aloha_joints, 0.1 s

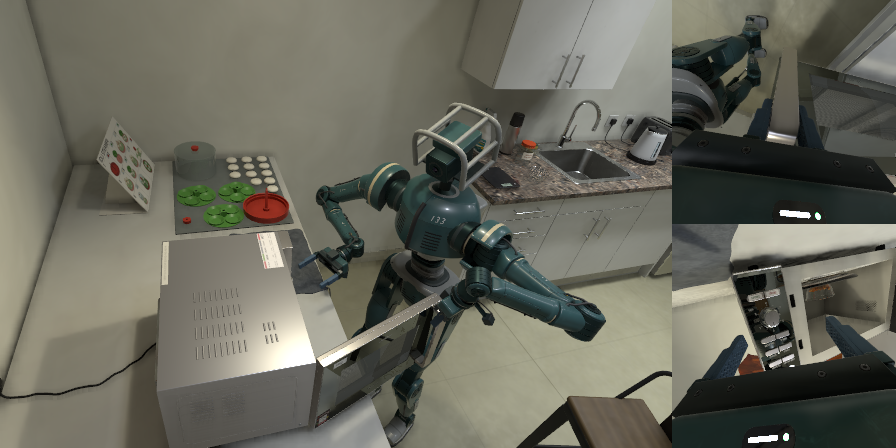R joints 7 57 -63 139 -53 -73 -90, 386 -200 1014, 99 -2 -15, 2 100 0, 110. L joints 97 82 -78 132 -65 91 -41, 299 256 1145, -2 -29 -96, 100 -8 0, 33. Torso joints 484. Base. Camera 1153 611 2056, -59 -56 -59, -74 66 11
[1.701, 1.431, -1.368, 2.309, -1.131, 1.584, -0.720, 0.30, 0.118, 0.988, -1.100, 2.418, -0.923, -1.270, -1.575, 1.00, 0.484, 0.000, 0.000, 0.000]

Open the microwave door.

[1.663, 1.495, -1.359, 2.149, -1.139, 1.680, -1.062, 0.19, 0.196, 0.764, -1.123, 2.346, -0.885, -1.306, -1.743, 1.00, 0.484, 0.000, 0.000, 0.000]
